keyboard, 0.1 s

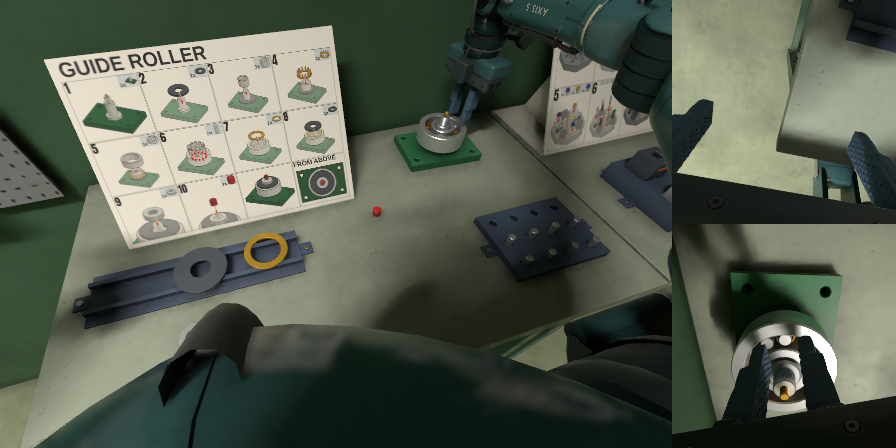R 261 371 595, 0 100 0, 48 0 -88, 24. L -417 320 79, 0 100 0, 96 0 29, 110. Base. Head -17 52. Camera 466, 0 78 62, 100 0 0

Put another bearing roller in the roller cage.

R> d1 r12 s5
